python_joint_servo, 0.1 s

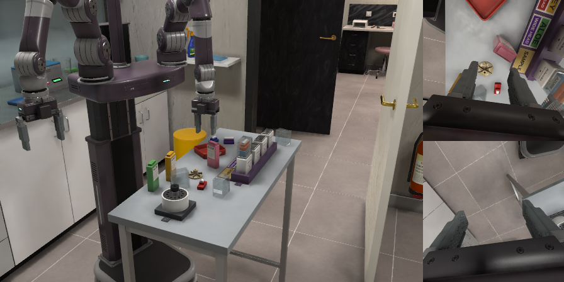R joints 59 20 25 105 0 30 -59, 246 -496 263, 0 0 -100, 0 100 0, 94. L joints -21 39 17 118 -3 5 -46, 357 78 160, 1 0 -100, 93 36 1, 52. Torso joints 903. Base. Camera 1335 -962 696, -62 68 -38, 74 67 -1
right.servo_j([1.028, 0.351, 0.434, 1.830, -0.002, 0.527, -1.026])
right.gripper.move(0.094)
left.servo_j([-0.361, 0.679, 0.302, 2.057, -0.050, 0.096, -0.795])
left.gripper.move(0.052)
torso.move(0.903)
base.move(0.000, 0.000, 0.000)

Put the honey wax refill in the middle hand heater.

right.servo_j([1.027, 0.350, 0.434, 1.831, -0.001, 0.527, -1.026])
left.servo_j([-0.535, 0.683, 0.297, 2.048, 0.020, 0.109, -0.673])
